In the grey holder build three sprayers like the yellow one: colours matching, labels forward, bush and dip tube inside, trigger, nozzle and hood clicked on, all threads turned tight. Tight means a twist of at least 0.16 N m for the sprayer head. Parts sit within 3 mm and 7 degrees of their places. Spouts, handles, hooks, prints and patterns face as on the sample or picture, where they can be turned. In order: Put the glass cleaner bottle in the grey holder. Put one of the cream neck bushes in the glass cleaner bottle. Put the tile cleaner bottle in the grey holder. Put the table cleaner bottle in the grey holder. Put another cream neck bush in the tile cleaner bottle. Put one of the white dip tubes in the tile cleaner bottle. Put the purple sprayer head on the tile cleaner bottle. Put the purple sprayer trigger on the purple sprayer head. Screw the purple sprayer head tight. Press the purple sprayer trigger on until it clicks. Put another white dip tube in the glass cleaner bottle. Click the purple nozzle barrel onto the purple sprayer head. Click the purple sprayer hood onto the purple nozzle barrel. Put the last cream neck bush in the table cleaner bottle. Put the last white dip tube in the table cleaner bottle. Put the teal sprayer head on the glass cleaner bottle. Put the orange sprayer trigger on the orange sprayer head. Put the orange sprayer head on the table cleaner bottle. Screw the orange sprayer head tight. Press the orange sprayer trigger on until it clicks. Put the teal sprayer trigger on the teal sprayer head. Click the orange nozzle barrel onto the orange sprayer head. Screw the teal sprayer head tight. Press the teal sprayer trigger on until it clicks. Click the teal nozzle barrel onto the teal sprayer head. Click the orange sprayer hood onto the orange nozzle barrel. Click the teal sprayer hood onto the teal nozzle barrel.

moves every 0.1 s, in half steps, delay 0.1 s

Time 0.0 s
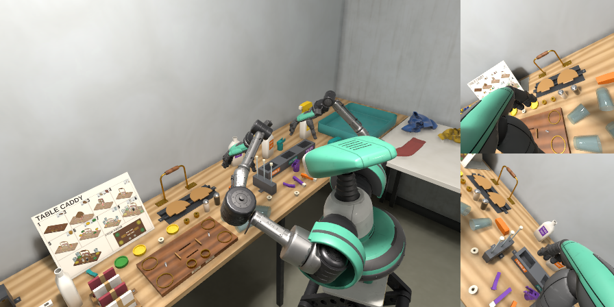C531 R580690598500600500413499549096t515488623i521606624m504606625r487607622l472604602e657700564 L503683529499600500587501451096t515512623i521394624m504394625r487393622l472396602e501658437

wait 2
R500502500e504496495 L500502500e499496498
Re508490494 Le501490497
Re513484491 Le502484495
Re514484488 Le502484495
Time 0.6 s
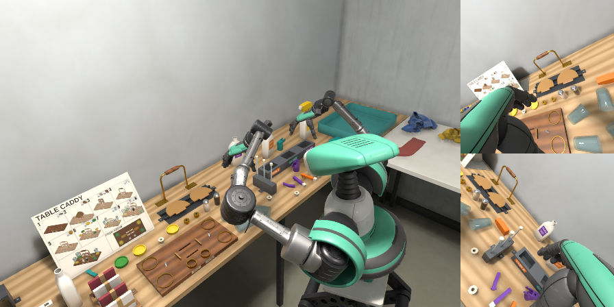C531 R580690598500600500413500549096t515488623i521606624m504606625r487607622l472604602e658699562 L503683529499600500587501451096t515512623i521394624m504394625r487393622l472396602e501657437

Re515478485 L500500500e502478492
Re518474483 Le502476492
Re518474483 Le502476492
Re517476484 Le502476492
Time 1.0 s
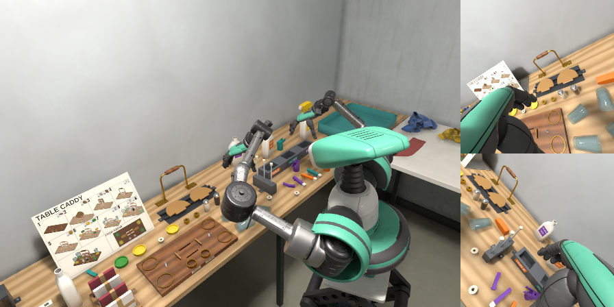C531 R580690598500600500413500549096t515488623i521606624m504606625r487607622l472604602e662693559 L503683529499600500587501451096t515512623i521394624m504394625r487393622l472396602e502651435

Re517474484 L499500498e503476494
Re515474485 Le502476495
R501500497e515474485 L502500499e502474495
R501498497e515474485 Le503476496
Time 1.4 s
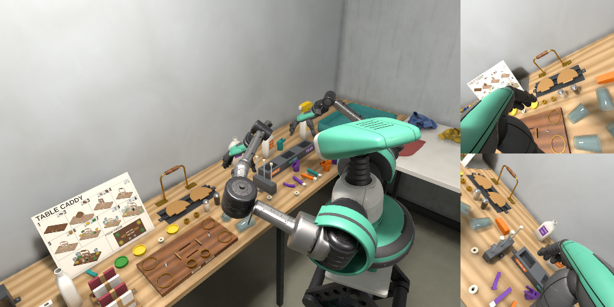C531 R580690598500600500413500549096t515488623i521606624m504606625r487607622l472604602e665688556 L503683529499600500587501451096t515512623i521394624m504394625r487393622l472396602e502646434

Re511478487 L502500499e503482496
Le501488497
hold
R500500500
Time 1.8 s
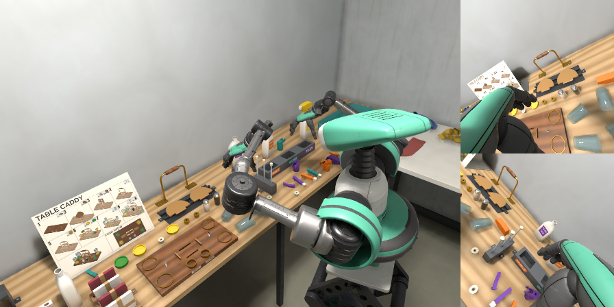C531 R580690598500600500413500549096t515488623i521606624m504606625r487607622l472604602e667684555 L503683528499600500587501451096t515512623i521394624m504394625r487393622l472396602e502643434

hold
hold
hold
hold
Lr500501500
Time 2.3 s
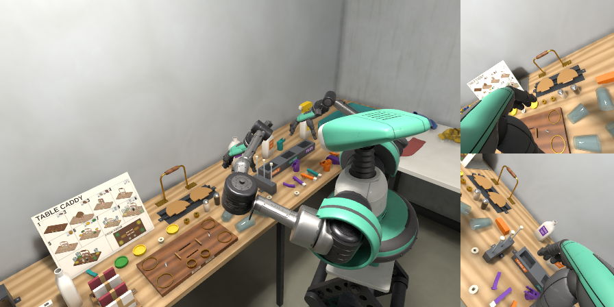C531 R580690598500600500413499549096t515488623i521606624m504606625r487607622l472604602e667685555 L503683528499600500587501451096t515512623i521394624m504394625r487393622l472396602e502643434

L500498500i501500500m501500500r500518501l500505503
Li502500500r501548490l503533506
Lm502500500r502563461l507560489
Li502500500r502545449l507558460
Lr501519459l502531454
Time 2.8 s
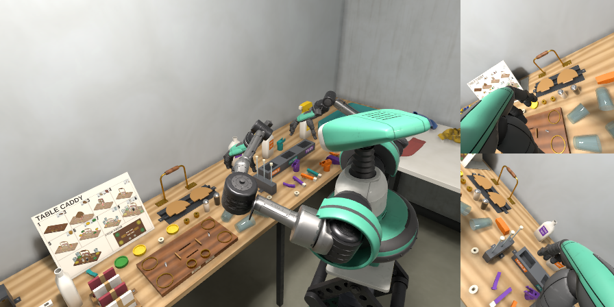C531 R580690598500600500413499549096t515488623i521606624m504606625r487607622l472604602e667685555 L503683529499600500587501451096t515512623i523394624m506394625r489458588l478455592e502643434

Lr501503483l501506469
Lr501500496l501499491
Lr500500495l501500496
Rr500499500
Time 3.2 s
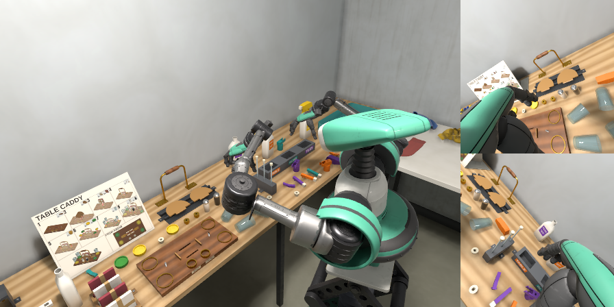C531 R580690598500600500413499549096t515488623i521606624m504606625r487607622l472604602e667685555 L503683529499600500587501451096t515512623i524395624m506394625r490460570l479461562e502643434

Ri501500500m501500500r500482501l500495503 Lr500500497
Ri502500500r501452490l503467506
Rm502500500r502437461l507440489
Ri502500500r502455449l507442460
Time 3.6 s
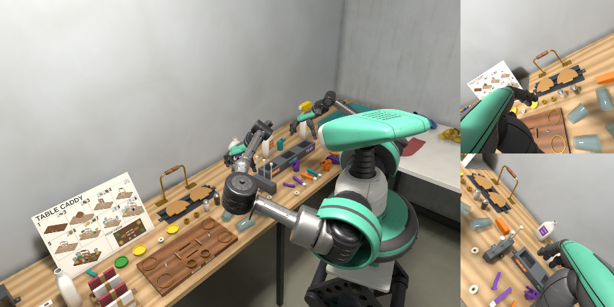C531 R580690598500600500413499549096t515488623i522605624m505606625r488572618l474584609e667685555 L503683529499600500587501451096t515512623i524395624m506394625r490460567l479461560e502643434

Rr502481459l502469454
Rr501497482l500494469
Rr500500496l501501489
Rr500501495l501500496
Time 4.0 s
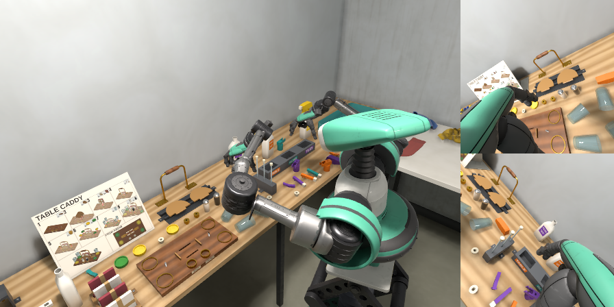C531 R580690598500600500413499549096t515488623i524605624m506606625r490539570l478539563e667685555 L503683529499600500587501451096t515512623i524395624m506394625r490460567l479461560e502643434

Rr500501496l501500498 B503504497
Rr500500498 B509511492
Rr500500499 B516520486
B523528480
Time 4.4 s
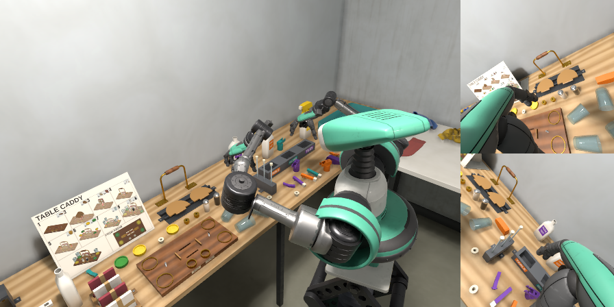C531 R579690597499600500414499551096t515488623i524605624m506606625r490540567l479539560e664685551 L502683529499600500586501449096t515512623i524395624m506394625r490460567l479461560e497643434

B530535475
B536541471
B539546467
B542549464
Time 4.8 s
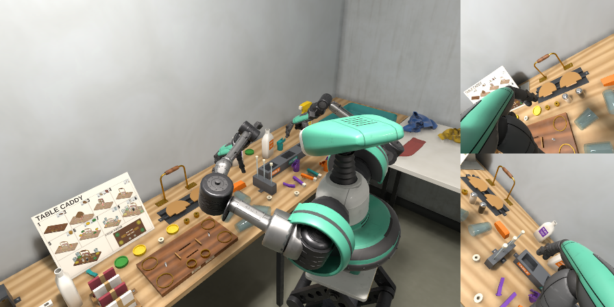C531 R570690590500600500418499558096t515488623i524605624m506606625r490540566l479539560e651685538 L486683529499600500582501442096t515512623i524395624m506394625r490460567l479461560e475643435

B544550463
B544551463
B543550464
B541547465
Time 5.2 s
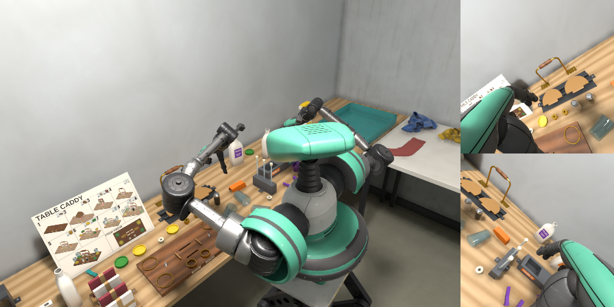C531 R558690583500600501425499566096t515488623i524605624m506606625r490540566l479539560e634685523 L469683532499600500575501434096t515512623i524395624m506394625r490460567l479461560e448643439

B537543468
B532538472
B527532477
B521525482
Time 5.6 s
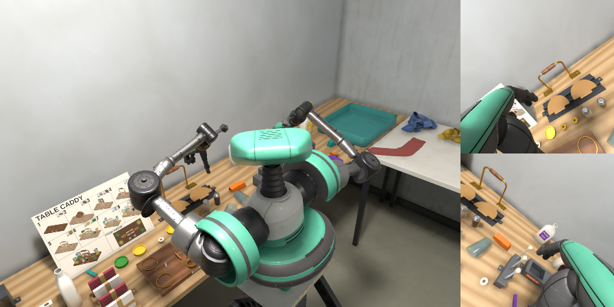C531 R548690579500600501431500572096t515488623i524605624m506606625r490540566l479539560e619685513 L455683535500600501569501428096t515512623i524395624m506394625r490460567l479461560e427643445

B513516488
B506508495
hold
hold
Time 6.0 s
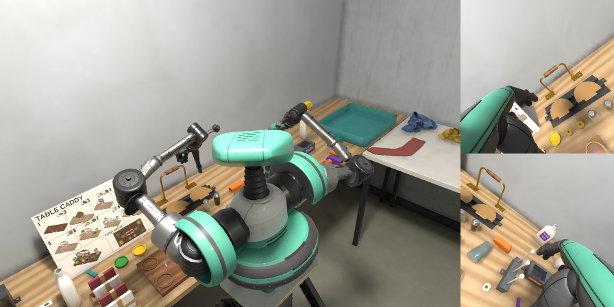C531 R546690578500600501432500574096t515488623i524605624m506606625r490540566l479539560e615685510 L451683536500600501568501426096t515512623i524395624m506394625r490460567l479461560e422643447

hold
hold
hold
L481504485500496500500t500496501i500507501m500504500
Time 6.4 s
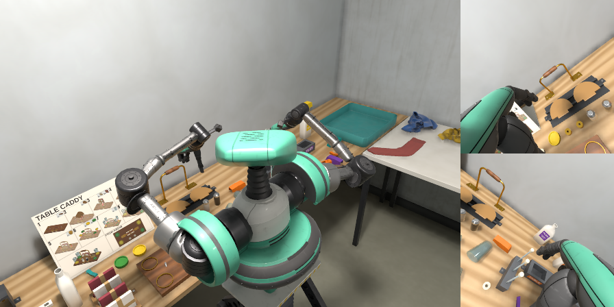C531 R547690578500600501432499574096t515488623i524605624m506606625r490540566l479539560e615685510 L452683536499600501568501426096t515512623i524395624m506394625r490460567l479461560e422643447

L464510472500492500500t500490501i500513501m500510500
L440516453500486500500t500489501i500514501m500512500
L422522440500482500500t500488500i500512500m500512500
L409524431500480500500t500488500i500510500m500512500e451508426
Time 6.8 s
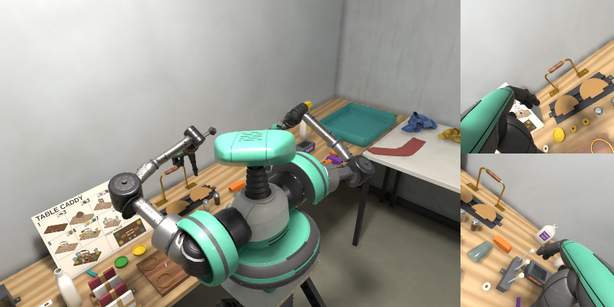C531 R547690578500600500432499574096t515488623i524605624m506606625r490540566l479539560e615685510 L443686529499600501573501432081t515502624i524408626m506404625r490460567l479461560e414646438

L404526427500480500500t500493500i500504500m500511500
L404524427500478500500t500493500i500503500m500505500
L404526427497478499500t500495500i500502500r500500499
L405526428497478499500t501480499i499510500m500507499r500500498l500499498e473516419
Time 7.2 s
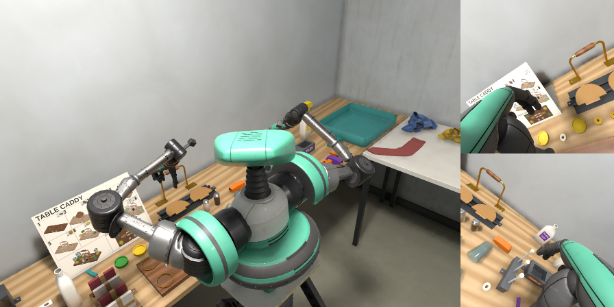C531 R546690578500600501432499574096t515488623i524605624m506606625r490540566l479539560e615685510 L423691514499600501583501444061t515492624i524415626m506415625r490460567l479461560e405649420

L404528427498478501500t500497500i500501500m500502500r500500499l500499500e478512417
L404526427500478500500t500503500
L404526427500478500500t499509500r500500501l500500501
L406526426498480501500
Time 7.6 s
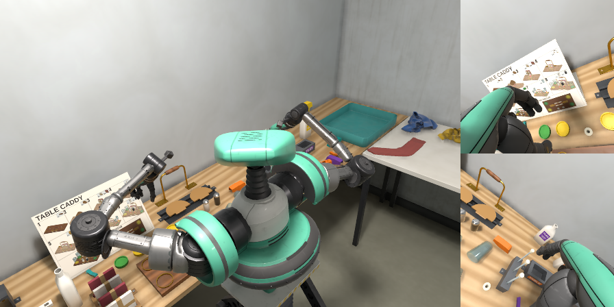C531 R547690578500600500432499574096t515488623i524605624m506606625r490540566l479539560e615685510 L400698497500600501591500459055t515488624i524417626m506417625r490460566l479460560e401653403

L404526427498480501500m500499500
L405526428500478500500e503512433
L405526428500478500500
L405526428498478501500
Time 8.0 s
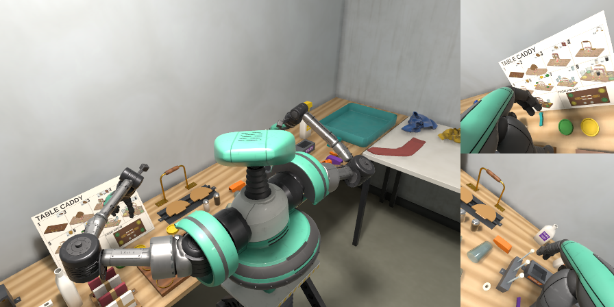C531 R547690578500600501432499574096t515488623i524605624m506606625r490540566l479539560e615684510 L383703483500600501596500472058t515490624i524417626m506417625r490460566l478461560e402656388

L404528427498478501500
L404526427500478500500
L404526427501478502500
L404526427501478502500e508506468
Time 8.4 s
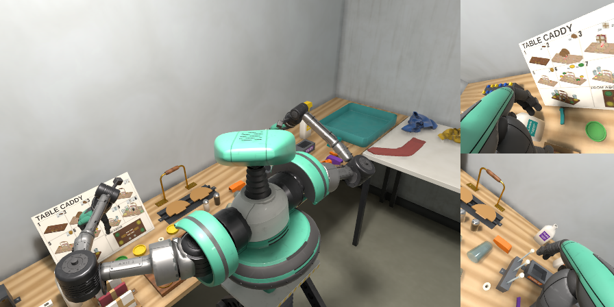C531 R547690578500600501432499574096t515488623i524605624m506606625r490540566l479539560e615684510 L362708467500600500599500488058t515490624i524417626m506417625r490460566l478461560e404660378

L407526428498478501500e507502478
L411524432498480501500
L419522439500482500500
L438518452501486502500
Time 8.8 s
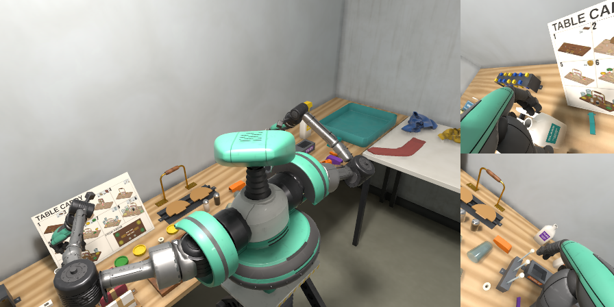C531 R547690578500600501432499574096t515488623i524605624m506606625r490540566l479539560e615685510 L343714452500600500600500503058t515490624i524417626m506417625r490460566l478461560e405661375

L458510468501490502500
L480504484
hold
hold
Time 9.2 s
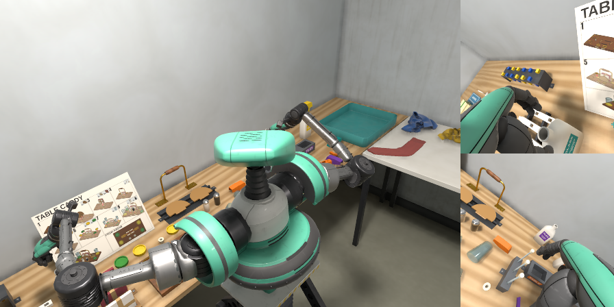C531 R546690578500600501432499574096t515488623i524605624m506606625r490540566l479539560e615685510 L335716446500600501600500509058t515490624i524417626m506417625r490460566l478461560e405662375

hold
hold
hold
L500510491498494501500t500494500i500505500m500505500
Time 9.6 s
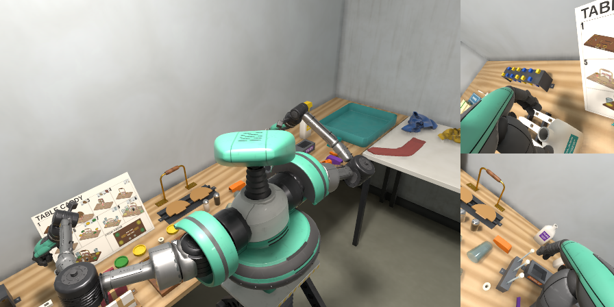C531 R547690578500600501432499574096t515488623i524605624m506606625r490540566l479539560e615685510 L336716446500600501600500509058t515490624i524417626m506417625r490460566l478461560e405662375

L500522484498488501500
L501534481498488501500m500505500
L500536484498492501500t500496500i500505500m500505500
L500534491t500496500i500505500m500505500
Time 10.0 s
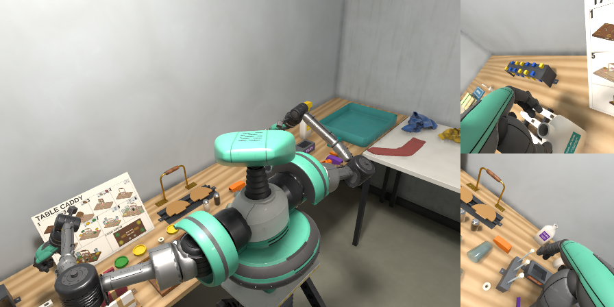C531 R547690578500600501432499574096t515488623i524605624m506606625r490540566l479539560e615685510 L336722443499600499599501516046t515484624i524422626m506422625r490460566l478461560e405663374

L498528496500498500500i500506500m500505500
L500516500t500496500i500506500m500505500
Lt500496500i500506500m500505500
Li500506500m500505500
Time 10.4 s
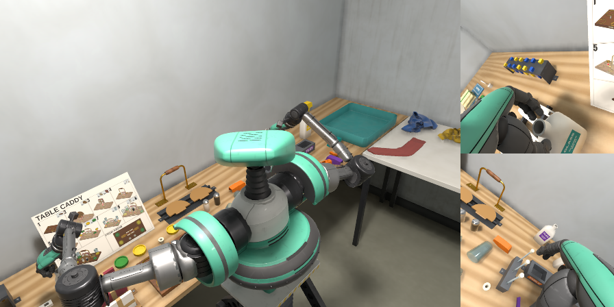C531 R546690578500600501432499574096t515488623i524605624m506606625r490540566l479539560e615685510 L335726443499600499599501517035t515479624i524430626m506429625r490460566l478461560e405664375

L500498500t500496500i500506500m500505500
Lt500496500i500506500m500505500
Lt500496500i500506500m500505500
Lt500496500i500506500m500505500
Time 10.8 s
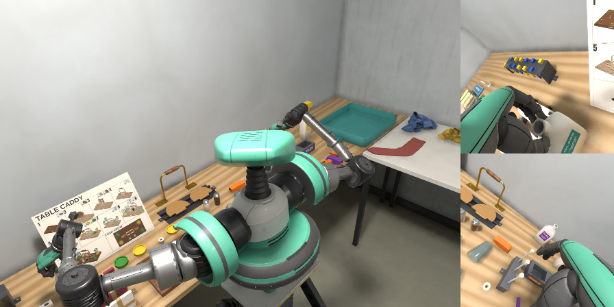C531 R547690578500600501432499574096t515488623i524605624m506606625r490540566l479539560e615685510 L335726443499600499599501517023t515475624i524437626m506436625r490460566l478461560e405664375

Lt500501500i500501500m500505500
Lt500501500m500505500
Lt500497500i499504499m500501500
Lt501488498i499507498m500502498r500500499l501500499
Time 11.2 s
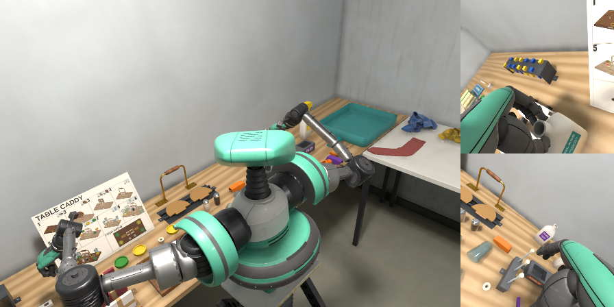C531 R547690578500600501432499574096t515488623i524605624m506606625r490540566l479539560e615685510 L335726443499600499599501517023t515477625i524438626m506439626r490460566l478461560e405664375

Lt501482496i499510497m500504497r500500497l501500497
Lm500505497
Lm500507498r500500497
Li498509497r500500497l500500498
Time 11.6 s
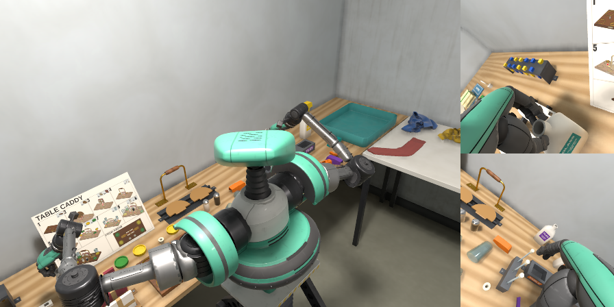C531 R547690578500600501432499574096t515488623i524605624m506606625r490540566l479539560e615685510 L335726443499600499599501517019t514474624i525440626m506439625r490460563l479461557e405664375

Lt503485496l500500498
Li498509497r500500497l500500498
Lt503484496i498510497m500507497r500500497l501499498
Re491514505
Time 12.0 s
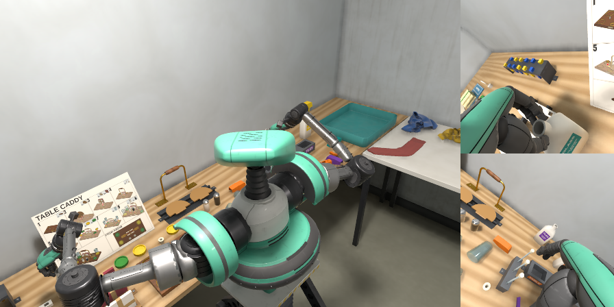C531 R547690578500600501432500574096t515488623i524605624m506606625r490540566l479539560e615685510 L335726443499600499599501517019t514474624i525440626m506439625r490460559l479460554e405664375

Re482530509 Lt503483496r500499498l500499498
Re475538513 Lt503482495l500500498
Re473540512 Lr499499498l500500498
Re469538514 Lt504481495i497510497l500499498
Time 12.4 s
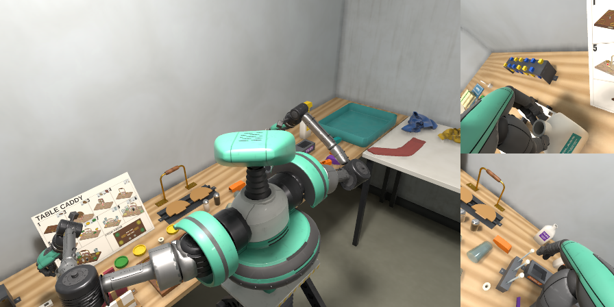C531 R547690578500600501433499574096t515488623i524605624m506606625r490540566l479539560e611692512 L335726443499600499599501517019t515474624i525440626m507439625r490459557l479459552e405664375

Re466538513 Lm499508497r499499499
Re463540515 Li497511496r500498499
Re459538517 Li498512496
Re457538516 Lt503480494
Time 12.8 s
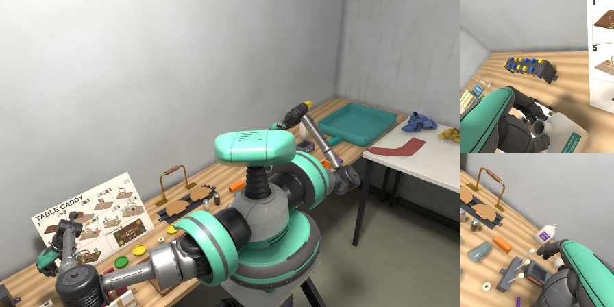C531 R547690578500600501433499574096t515488623i524605624m506606625r490540566l479539560e603700515 L335726443499600499599501517019t516474625i524440626m506440625r490458556l478458551e405664375

Re460532515
Lr500499500
hold
R500498500
